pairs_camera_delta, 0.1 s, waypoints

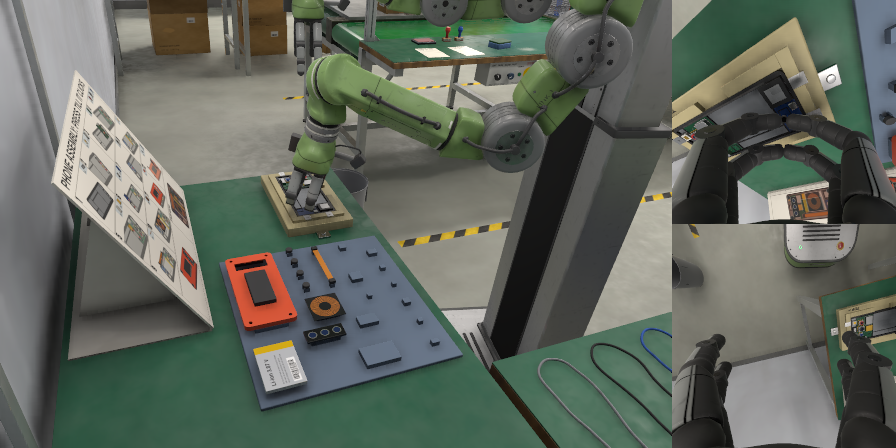R -66 -374 1165, -4 84 54, 12 54 -83, 126, tips 18 -74 147, 18 74 147, -18 74 147, -18 -74 147. L -66 -41 988, -25 78 58, -17 55 -82, 4, tips 18 9 131, 18 -10 131, -18 -7 130, -18 7 130. Camera 537, 5 -84 -54

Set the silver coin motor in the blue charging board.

R: position x=+0 y=+0 z=+0 | L: position x=-1 y=+6 z=+4 rotation rx=-0.1 ry=+0.0 rz=+0.1 grip=-3 thumb thumb_x=+0 thumb_y=-3 thumb_z=-1 index index_x=+0 index_y=+4 index_z=-2 middle middle_x=+0 middle_y=+1 middle_z=+0 ring ring_x=+0 ring_y=+0 ring_z=-1
